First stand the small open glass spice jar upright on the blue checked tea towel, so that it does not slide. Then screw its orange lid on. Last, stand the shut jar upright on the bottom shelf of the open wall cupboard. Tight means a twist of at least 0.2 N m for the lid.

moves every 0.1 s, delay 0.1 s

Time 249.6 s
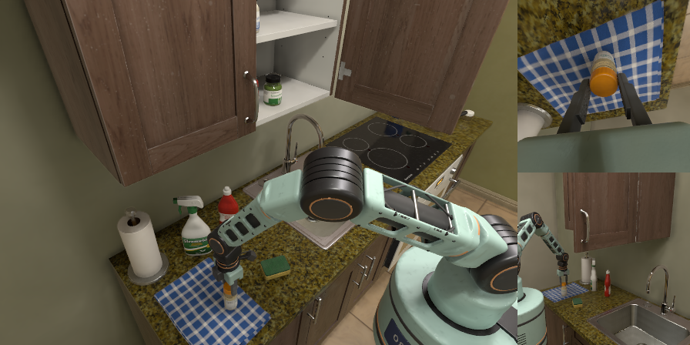C536 R479716390500600500544500410038e532586355

R501512500501571500500
R501512500501571500500
R501512500500572500500e494521472
R501511500500572500500
R501511500500572500500
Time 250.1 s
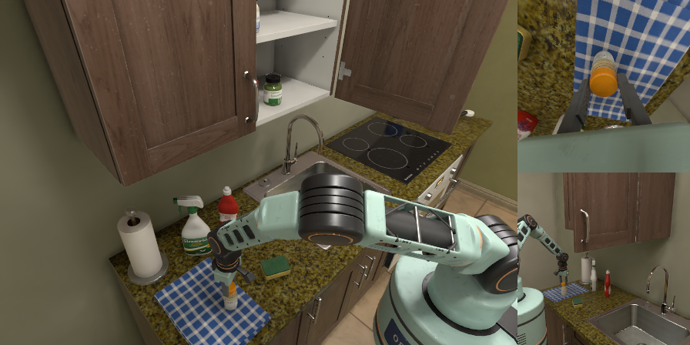C536 R479716389500600500445499416038e530591344

R501511500500571500500
R501511500500571500500
R501511500500572500500e496524479
R501510500500572499500e497525478
R501510500500572499500
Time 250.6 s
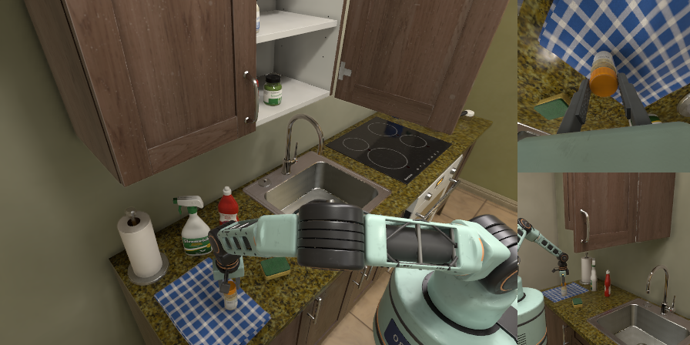C536 R479716389499600499400499494038e529596337

R501510500500571500500
R501510500500571500500
R501510500500572500500e498522485
R501510500500569499500e498524485
R501514500500557499500e498522489
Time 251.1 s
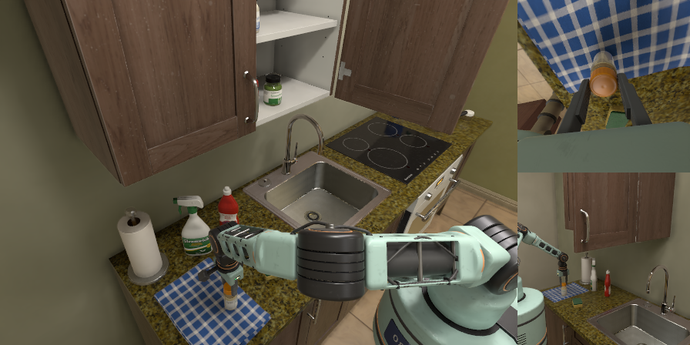C536 R479717390499600500444500583038e529603330

R501517500501542499500e498518493
R502519500500532500500e497518496
R502521500500528500500e497517497
R502522500500526499500
R502522500500526499500
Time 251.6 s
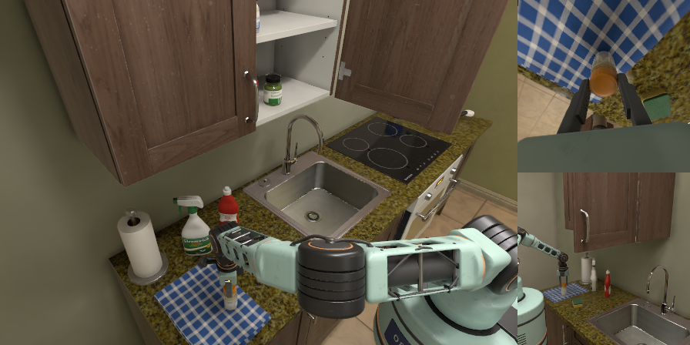C536 R479717390499600500502500600037e529608327

R502522500500524499500
R502522500501522499500
R502522499501520499500
R502522499501519499500
R502522499500515499500
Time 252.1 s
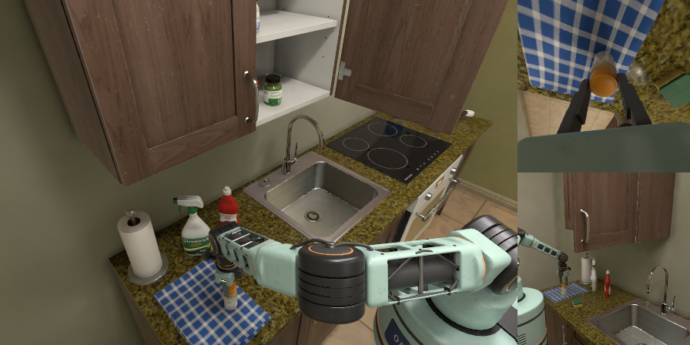C536 R479717390499600500533500595037e529609325

R502522499500512499500
R502522499500509499500
R502522499500507499500
R502522499500507499500
R502522499500506499500
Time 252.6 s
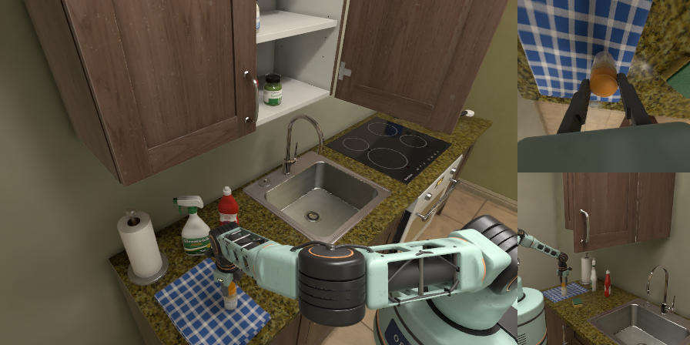C536 R479717390499600500545500589037e529609325

R502522499500505499500
hold
hold
hold
R501510500e499508498
R502500500e501501497
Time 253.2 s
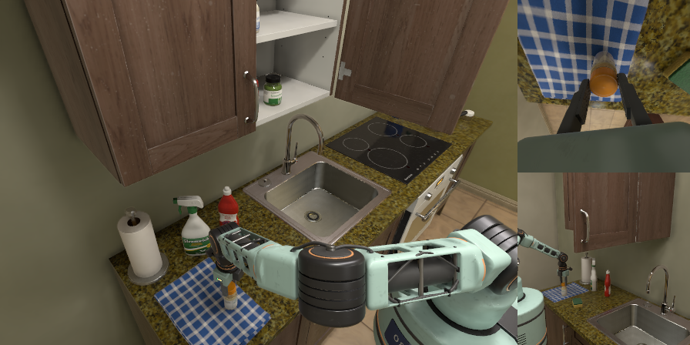C536 R479717390499600500548500588037e529610325

R505492502500498499500e502495497
R511486503500495500500
R521485507500489500500
R530490509500485500500
R537496512500481500500
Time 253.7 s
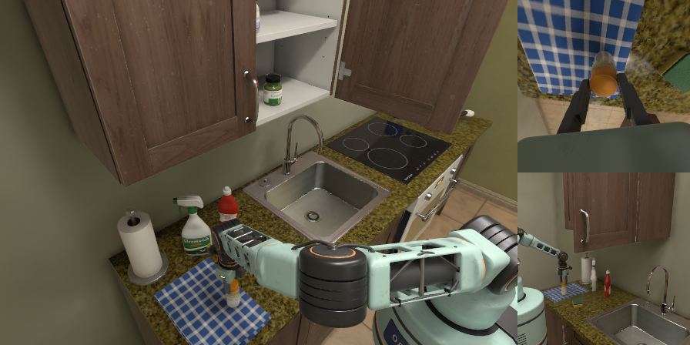C536 R483713391500600500542500591038e530605324

R539498512500480500500
R540499513500479499500e503484505
R540500512500480499500e503486505
R537504511500481499500e501490507
R532508510500484500500e500493508
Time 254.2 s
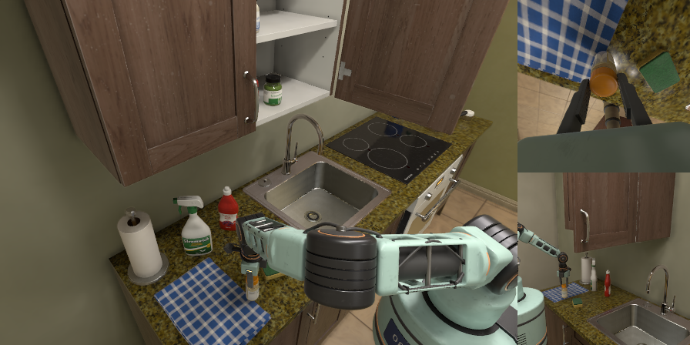C536 R499713396500600500513500599038e532597326

R522511507500489500500
R511513504
R504509501
R501505500
hold
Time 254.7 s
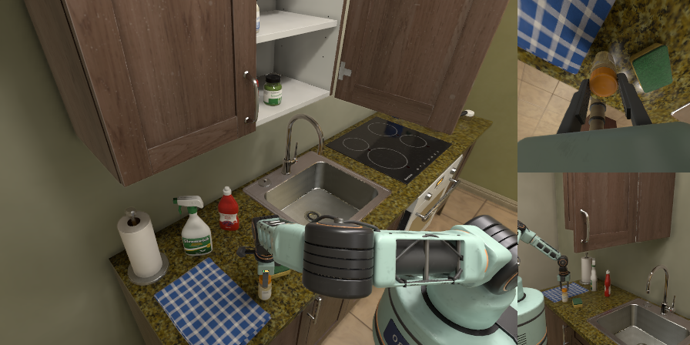C536 R507717398500600500501500600038e531598328

R500500500500500500500
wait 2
R501504500
R501509500
R502513500500501500500
R502517499500502500500
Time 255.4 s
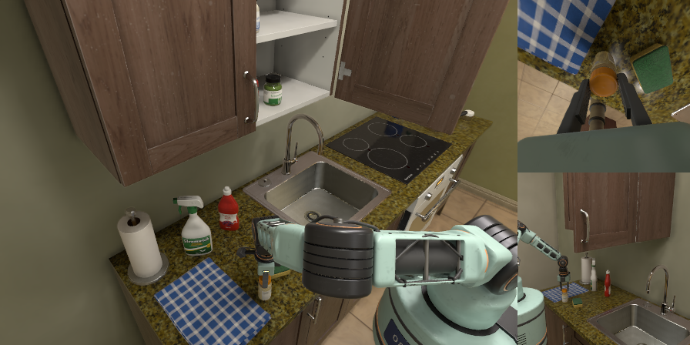C536 R506717398500600500501500600038e531598328

R503519499500503500500
R503521499500504500500
R503522499500507499500
R502522499500509499500
R502523498500508499500
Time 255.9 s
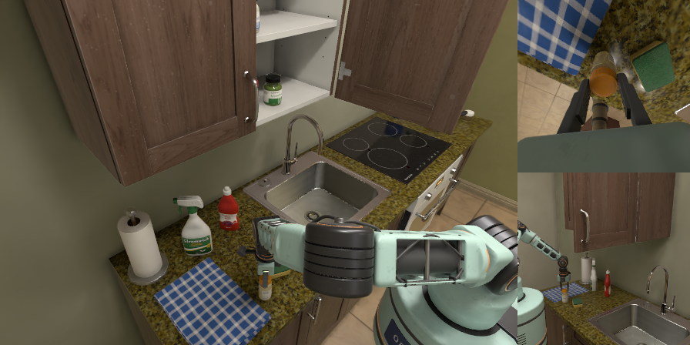C536 R507717398500600500508500600037e531598329

R502523498500507500500
R502523498500505500500
R502523498500505499500
R502523498500505499500
R501523498500505499500
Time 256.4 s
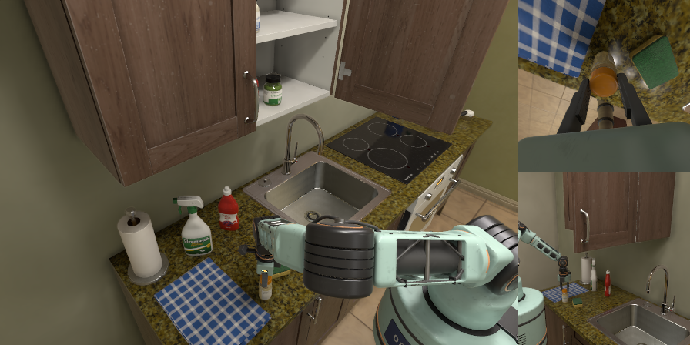C536 R507717398499600500515500599037e531598329

R501523498500505499500
R501523498500505499500
R501523498500505500500
R501523498500505500500
R501523498500505499500
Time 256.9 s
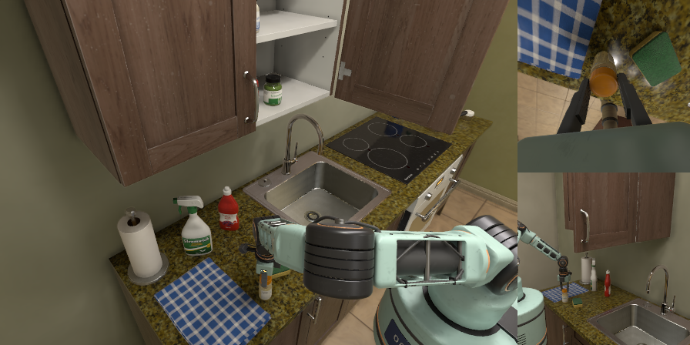C536 R507717398499600500521500598037e531598329

R501523498500504499500e495517498
R501523498500503499500
hold
hold
hold
R501511499
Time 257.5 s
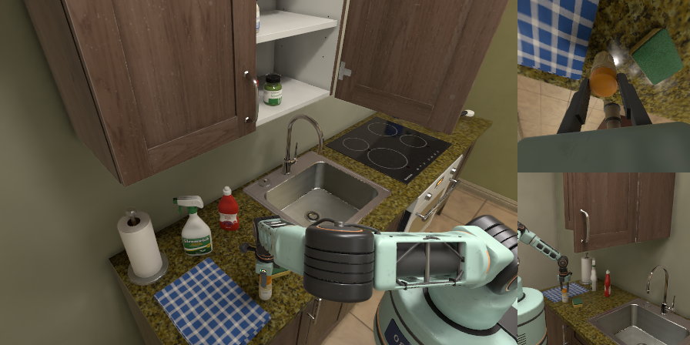C536 R507717398499600500524500597037e531599328

R501502500500501499518
R501500500
hold
hold
hold
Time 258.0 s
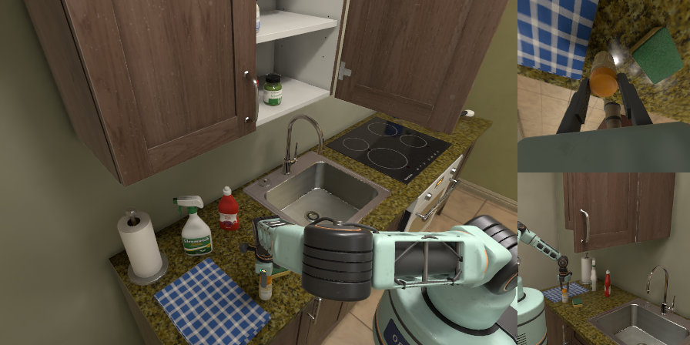C536 R507717398500600500525500597055e531599328

hold
R500499500500500501500
R499501501501498504500
R498503501502495508506
R497506501502492514500e502490505
R496507501503490517509
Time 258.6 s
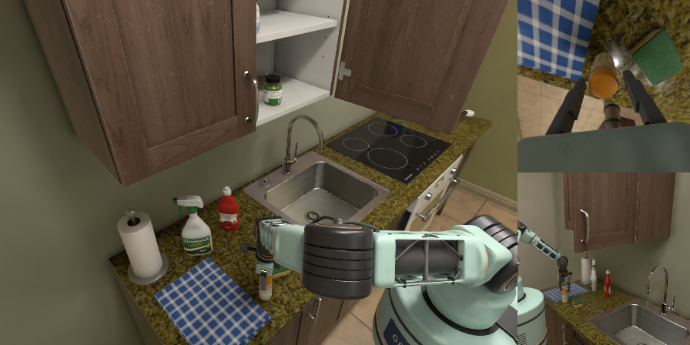C536 R506718399495600501522500598056e531597329

R496507502503488520500
R496507502503488520504
R496506501502488520500e495510505
R495506500501488521500e492520503
R495506500500488521500
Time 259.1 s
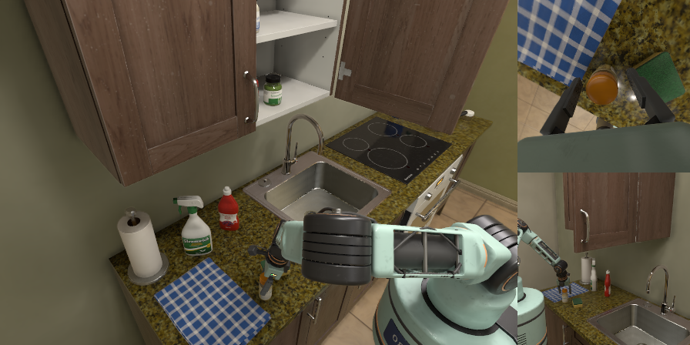C536 R505721399470595502507500600069e531596331

R495506500500488521500
R495506500500488521500
R495506498499488521496
R496506497498488521500
R496506497496488521492e489536529
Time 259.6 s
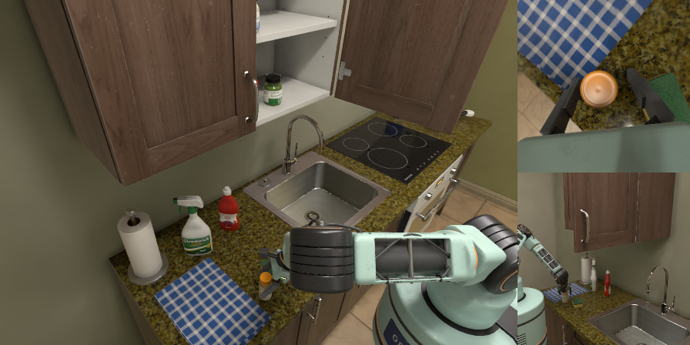C536 R503723398443582494490500599069e526608336

R497506497495488521500
R497506496495487520489
R498505496494487520500e493528543
R498505496494488519500e496524549
R499504497494490516500e498515547
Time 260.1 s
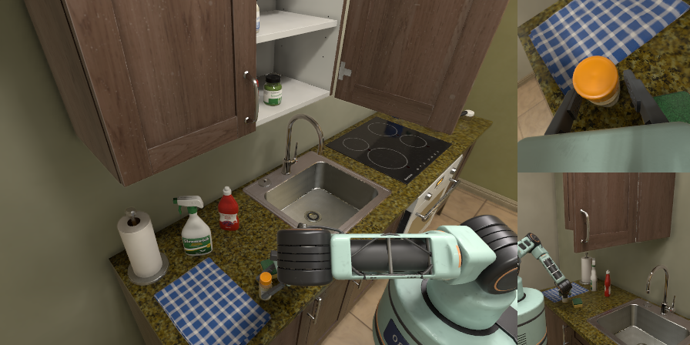C536 R501726397422558476470500595058e522624354

R500503498495493512500e500512537
R500501498497496507500
hold
hold
R500500500500499500460
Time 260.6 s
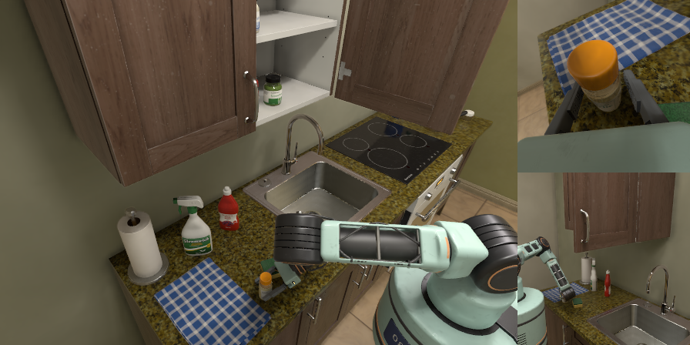C536 R501727396418546467462500593058e522627363

R500500501500500500460
R500500501500500500460
hold
R500499500500500500460
R501499500500500500490
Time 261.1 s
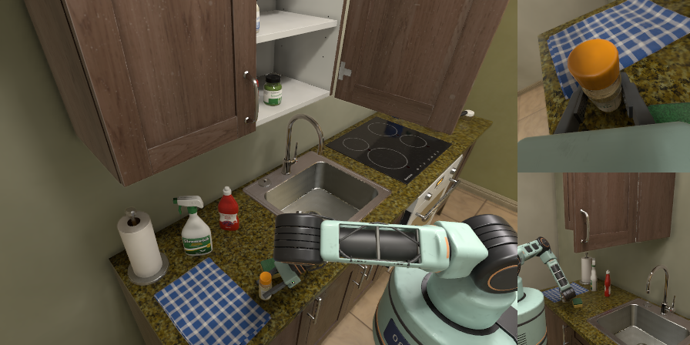C536 R501727396418546466462500593042e522627363

R501499500500500500490
R501499500500500500490
hold
R500500500
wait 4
R500486500e502478511
R501472501e505455521
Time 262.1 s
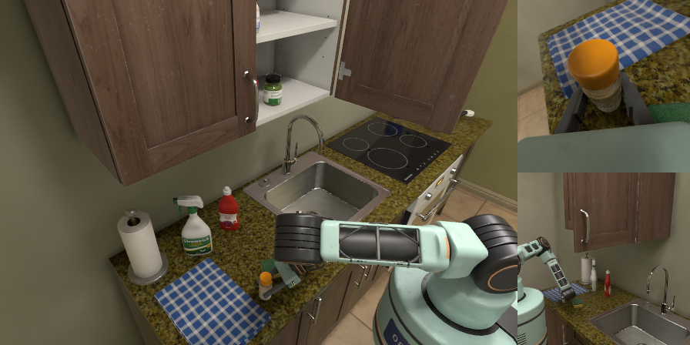C536 R501727396418546466462500593041e522626364

R502453504500501501500e509437523
R505442507500502500500
R507436511500504500500
R510435517500506500500
R514437524499509500500e519445501
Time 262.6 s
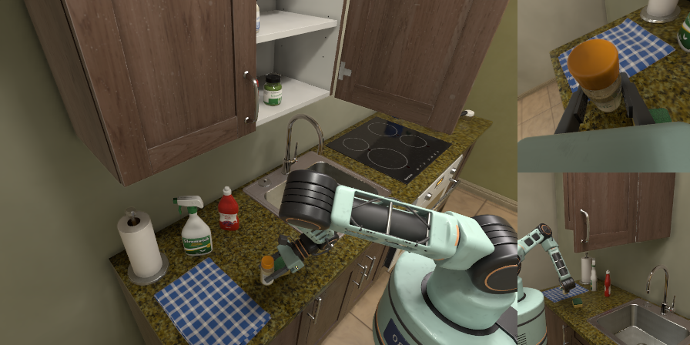C536 R503704399416546470466500594041e528599369

R516440530499511501500e520449501
R519443534500512501500e522452503
R521445537500513501500e524453505
R522446540500514500500e526454505
R523447541500515500500e528455503
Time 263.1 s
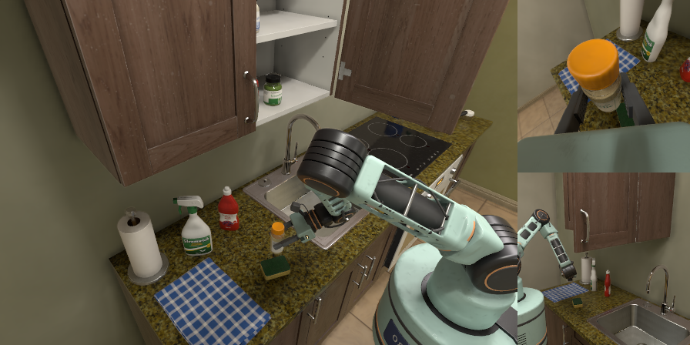C536 R511679414412545485483500599041e537578371

R523448540500515500500e531455501
R523448540500515500500e533456499
R524448540500515500500e535458496
R524447541500515500500
R524448541500515500500
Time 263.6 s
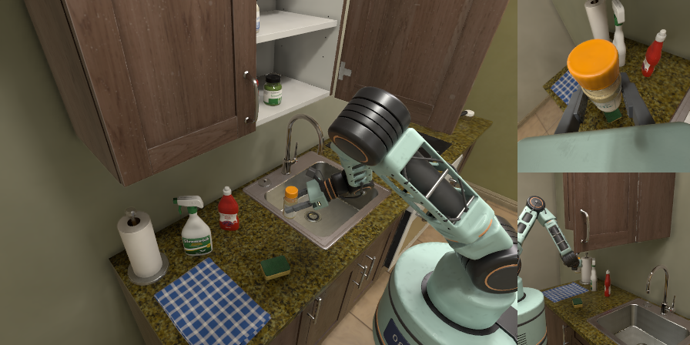C536 R521657431411546505505500600041e551559370

R524447541500515501500
R525448541500515501500e539466489
R524447540500515501500e538469487
R525448541500515500500e537472485
R524447541500515500500e537474486
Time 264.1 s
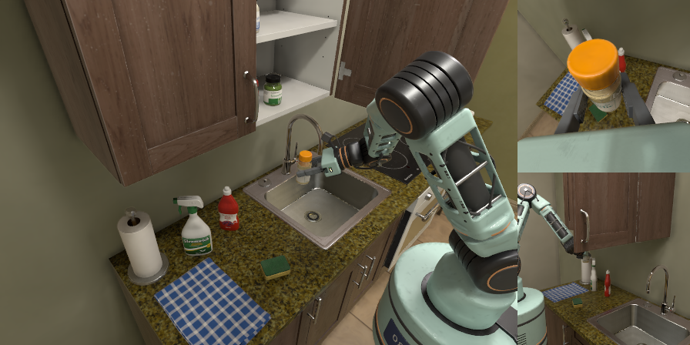C536 R531635448414545524527500596041e568545365

R525448542500515500500e535478487
R524448543500515500500e531482488
R523449543500515500500e526487490
R521449544500515500500e519491493
R520449546500514500500e512494497
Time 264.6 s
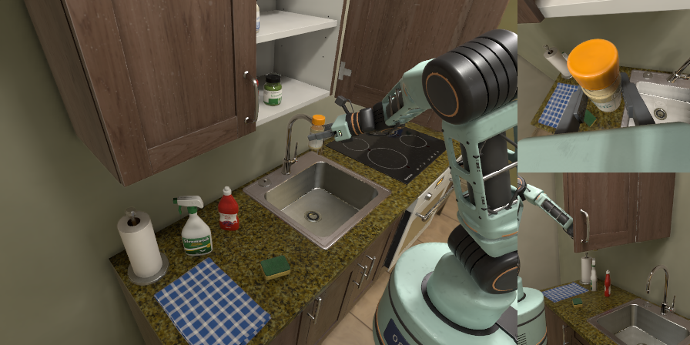C536 R541614466421546542547500588041e580537360

R519450547501514500500e506497501
R516452548501513500500e500500506
R513455548501512501500e495503511
R510463542500510501500
R506472533500507500500
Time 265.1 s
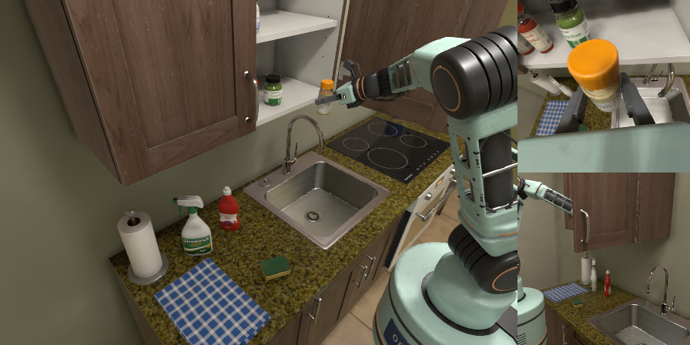C536 R548594486430545555562500578041e580537363

R504483520500504500500
hold
hold
hold
hold
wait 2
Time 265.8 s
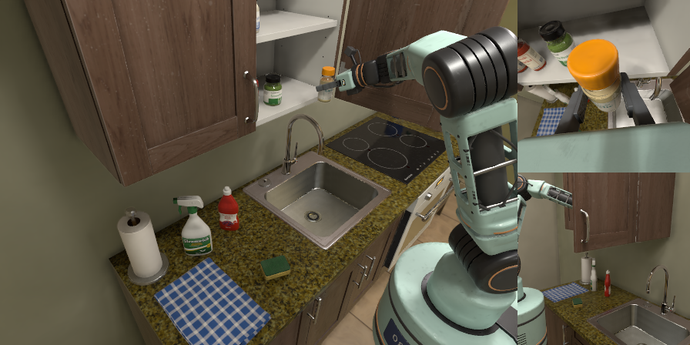C536 R549590491432546558565500576041e580538365

R500500500
hold
R500500500
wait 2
R492500508
R483501518
R471502531e473519526
R465503539e468525532
R464503540e469526533
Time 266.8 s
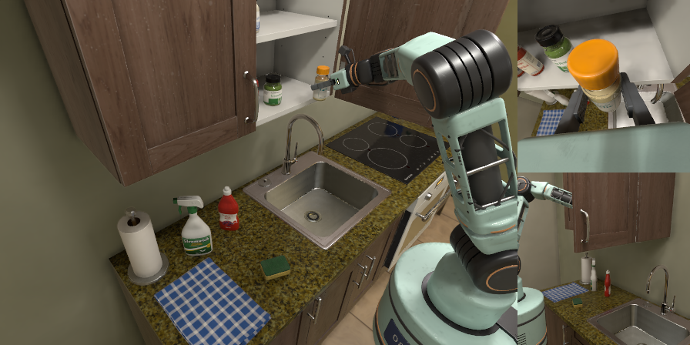C536 R542591497432546557565500576041e572543373

R468503536e475523530
R475503529e481519524
R480504522
R486506515
R491507510
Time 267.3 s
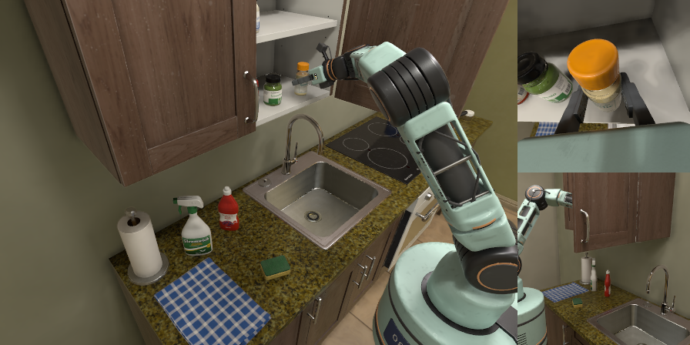C536 R531593510432546557565500576041e565550382

R496508506
R498507503
hold
R500502499
hold
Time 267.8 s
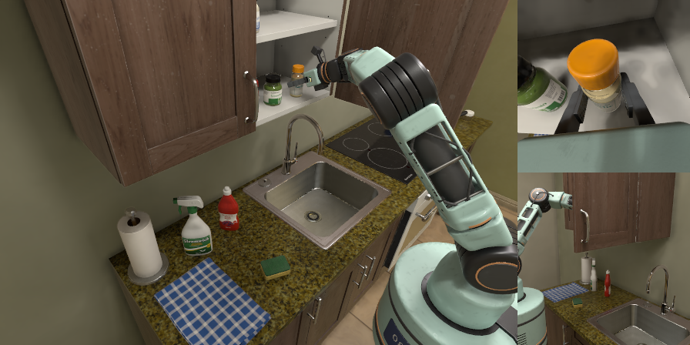C536 R529595513432545558565500576041e563553385

R500502500500500500500
hold
hold
hold
R500500500500500500500
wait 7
R500500500500500500518
hold
hold
hold
hold
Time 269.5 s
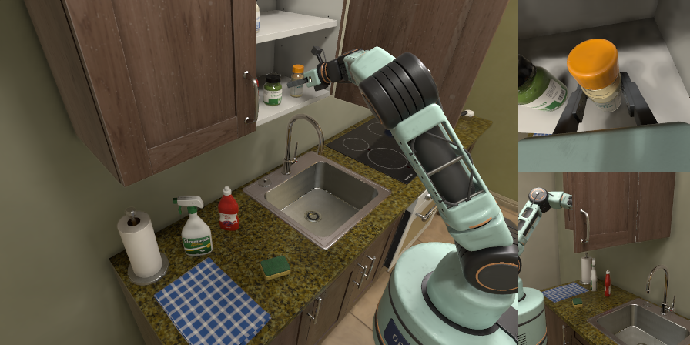C536 R528595513432545558565500576060e563553385

R501499500
R503499498
R512499491
R522499481500500500505
R535497469e520478474
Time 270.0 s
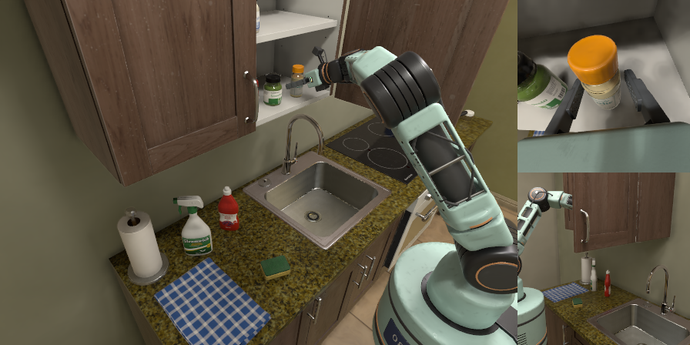C536 R531595511432545558565500576060e565550383

R544496460500500500515e527473467
R547495455499500500500e534470463
R545495454499500500520e538470462
R538496461e535476467
R528498470
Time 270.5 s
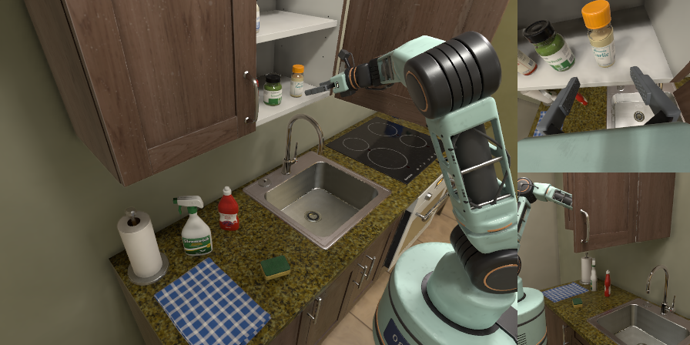C536 R549593493432545558565500576080e579539368

R516500483
hold
hold
hold
hold
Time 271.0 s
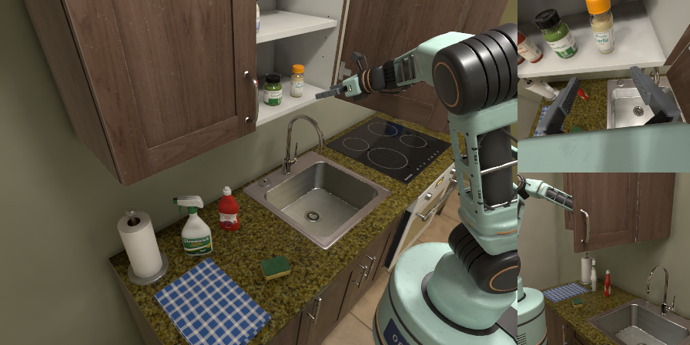C536 R553593488432545558565500576080e583536364

hold
hold
hold
hold
hold
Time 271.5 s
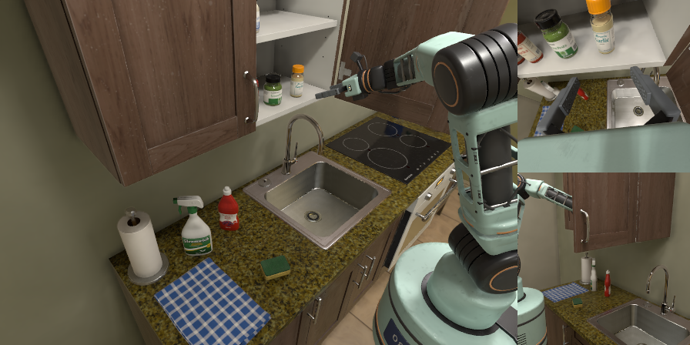C536 R553593488432545558565500576080e583536364

hold
hold
hold
hold
hold
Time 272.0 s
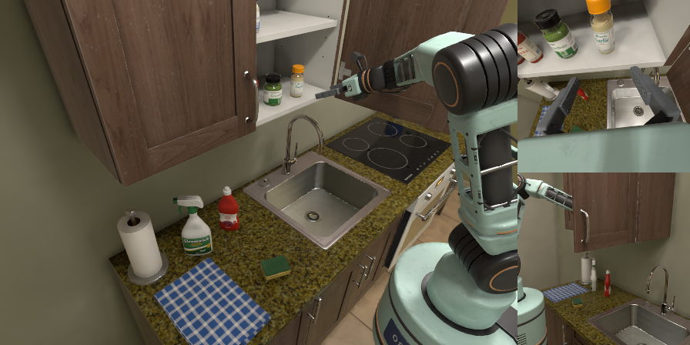C536 R553593488432545558565500576080e583536364

done
